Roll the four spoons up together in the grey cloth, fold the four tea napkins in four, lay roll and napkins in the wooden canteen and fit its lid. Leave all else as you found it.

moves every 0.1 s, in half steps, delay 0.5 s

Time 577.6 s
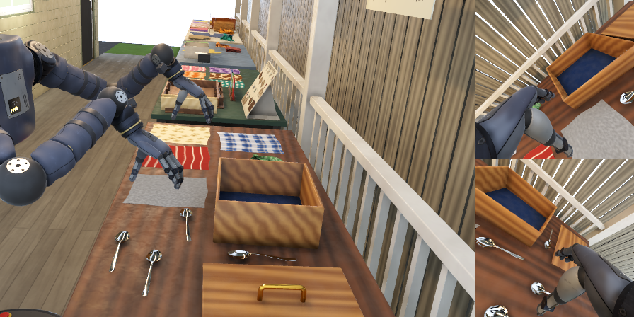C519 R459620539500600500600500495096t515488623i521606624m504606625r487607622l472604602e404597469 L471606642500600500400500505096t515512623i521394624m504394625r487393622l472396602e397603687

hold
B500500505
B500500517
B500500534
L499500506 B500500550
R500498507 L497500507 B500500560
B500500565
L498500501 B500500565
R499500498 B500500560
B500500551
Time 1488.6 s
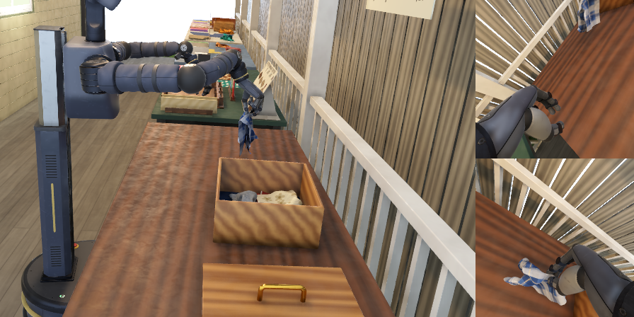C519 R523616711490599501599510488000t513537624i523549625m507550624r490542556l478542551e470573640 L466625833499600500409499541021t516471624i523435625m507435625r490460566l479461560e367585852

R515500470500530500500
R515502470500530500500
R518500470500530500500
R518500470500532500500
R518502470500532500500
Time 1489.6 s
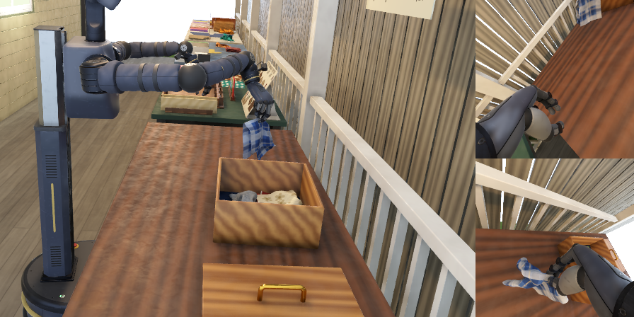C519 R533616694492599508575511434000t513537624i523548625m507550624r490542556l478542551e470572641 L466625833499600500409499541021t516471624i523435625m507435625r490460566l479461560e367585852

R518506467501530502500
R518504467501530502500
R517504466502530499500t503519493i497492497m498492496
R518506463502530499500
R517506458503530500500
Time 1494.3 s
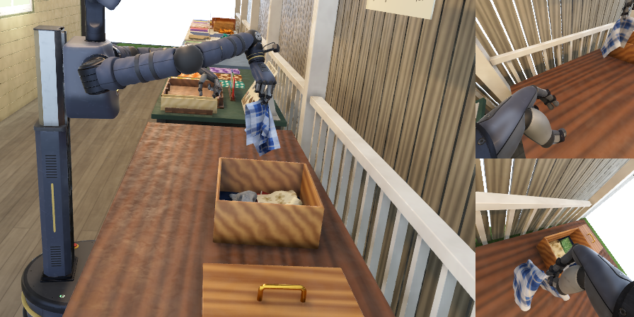C519 R532595683496600508557509418000t514537624i524547625m507549625r490542556l478542551e467558640 L476624822492586450402502518048t514485624i523422625m507422625r490460566l479461560e377590851

R469492547496472498500 L511504485484494502500
R469492547496472498500 L511502485484494502500
R469494547499472498500 L512504482484492502500
R469494547499472498500 L510504480484492502500
R468494545498472497500 L509506479483494500500
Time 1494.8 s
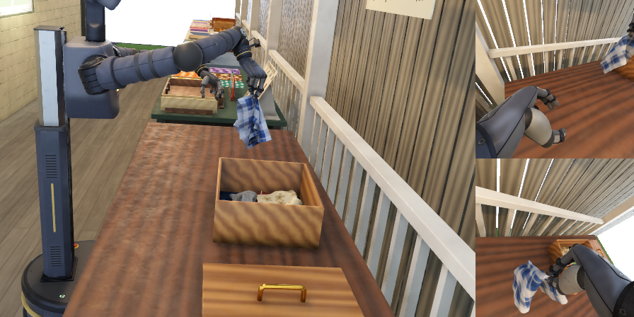C519 R524593696497600505576505436000t514538624i524547625m507550625r490542556l478542551e467556640 L479625817494577437401501511048t514485624i523422625m507422625r490460566l479461560e378592850

R467494546499474496500 L511508477481492501500
R465494547499474496500 L511508475481492501500
R467496546499472496500e499490513 L510508473481492501500e502506499
R465498544499472496500e498488511 L509508469480492500500
R464498543499474496500 L510508466480492500500
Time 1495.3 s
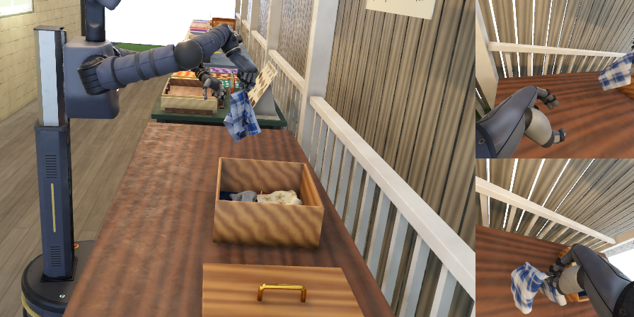C519 R516592708498600502590502456000t513538624i524547625m507550625r490542556l478542551e467554643 L482625812497568427400501505048t514485624i523422625m507422625r490460566l479461560e380595850

R466498542499474496500 L508510467480492500500
R468500541499476496500 L509510469482492498500
R471500535499478496500 L509508471483492497500
R475500530500480497500 L507508473484494499500
R479500525500484497500 L505506477487496499500
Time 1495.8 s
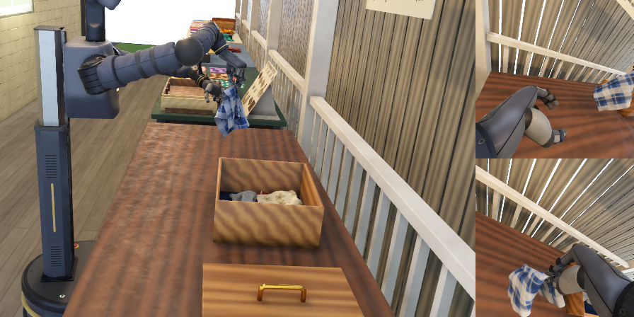C519 R506590722503600500599497484000t513538624i524547625m507550625r490542556l478542551e467552646 L485627803503551414400500497048t514485624i523422625m507422625r490460566l479461560e380598849

R481500521500486497500 L504504482490496500500
R486500518500490497500 L502504486492496499500
R489500513502494499500 L503504490493496500500e498520494
R495498506500496500500 L501502494
L500500497
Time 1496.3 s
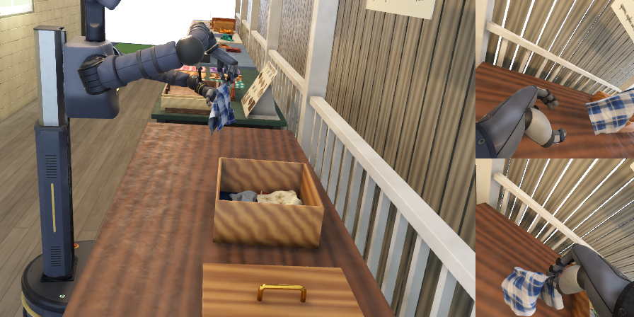C519 R498590732507600501600493505000t513538624i524547625m507550625r490542556l478542551e467552650 L488629795509536407400500490048t514485624i523422625m507422625r490460566l479461560e381603848

hold
hold
hold
hold
hold
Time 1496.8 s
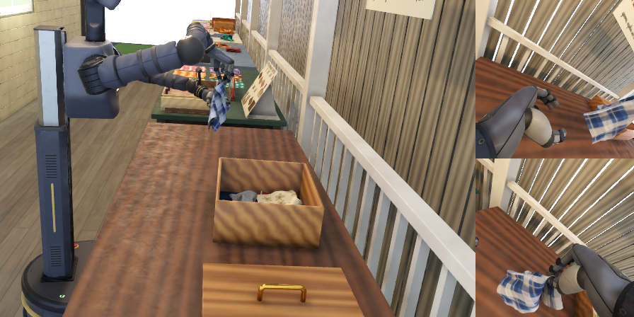C519 R495590736509600501599491512000t513538624i524547625m507550625r490542556l478542551e467552651 L489630792512531406401499487048t514485624i523422625m507422625r490460566l479461560e381607847

hold
hold
hold
hold
hold
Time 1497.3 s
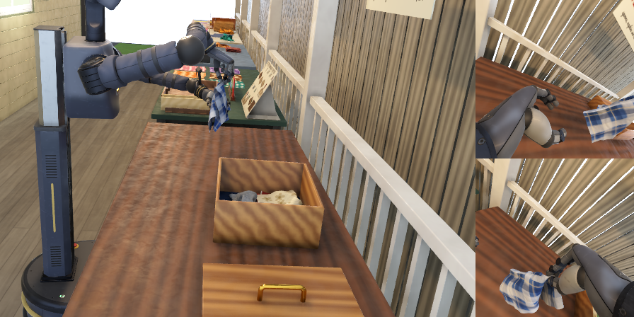C519 R495590736508600501599491512000t513538624i524547625m507550625r490542556l478542551e467552651 L489630792512531406401499487048t514485624i523422625m507422625r490460566l479461560e381607847

hold
hold
hold
hold
hold
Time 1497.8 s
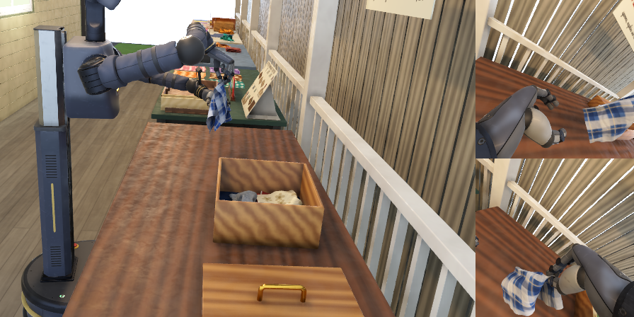C519 R495590736508600501599491512000t513538624i524547625m507550625r490542556l478542551e467552651 L489630792512531406401500487048t514485624i523422625m507422625r490460566l479461560e381607847

hold
hold
hold
hold
hold
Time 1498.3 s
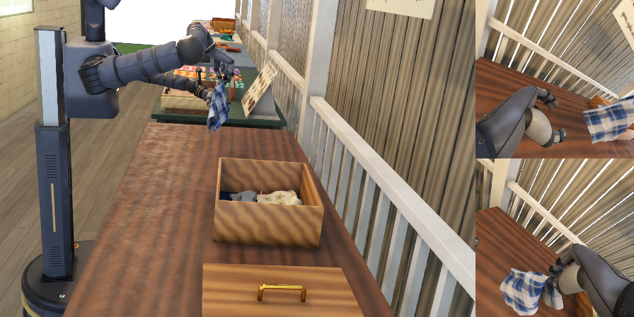C519 R495590736508600501599491512000t513538624i524547625m507550625r490542556l478542551e467552651 L489630792512531406401500487048t514485624i523422625m507422625r490460566l479461560e381607847

hold
hold
hold
hold
hold
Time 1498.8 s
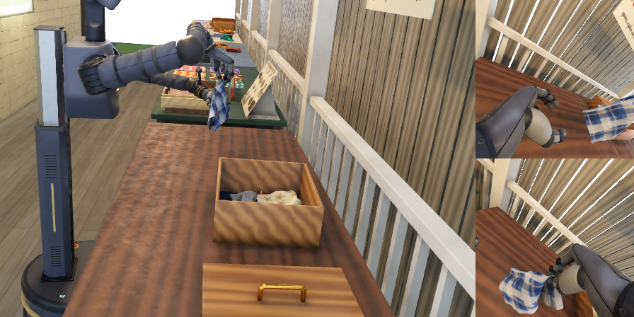C519 R495590736508600501599491512000t513538624i524547625m507550625r490542556l478542551e467552651 L489630792512531406401500487048t514485624i523422625m507422625r490460566l479461560e381607847

hold
L504498495500504497500t501495500i500505500m500505500
L509496489500510497500i500502500m500503499l500500499
L514494482502514499500t500497500i500502500m500503500l500499500
L518492477503516498500t500496500i500502500m500502500
L520490473505518497500t501490499i500505499m500505499r500499498l500499498
